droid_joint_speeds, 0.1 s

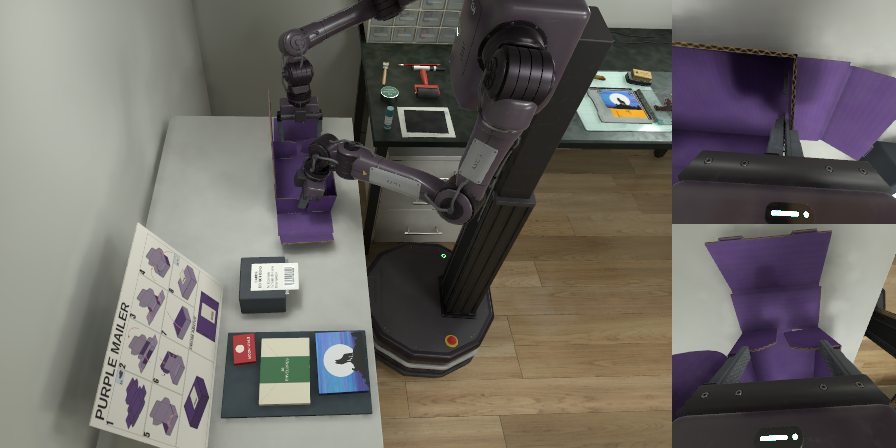R joints 47 26 -63 64 -75 -28 14, 500 -135 84, -4 14 -99, -99 -17 2, 100. L joints 4 10 -32 86 1 -72 42, 474 94 47, 27 4 -96, -17 99 0, 2. Torso joints 920. Base. Camera 394 1023 1157, -1 -61 -79, -100 -5 5

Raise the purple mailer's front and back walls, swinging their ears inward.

[0.00, -0.04, -0.02, -0.11, 0.06, 0.02, -0.08, 0.09, 0.00, 0.00, 0.00, 0.00, 0.00, 0.00, 0.00, 0.75, 0.000, 0.000, 0.000, 0.00]
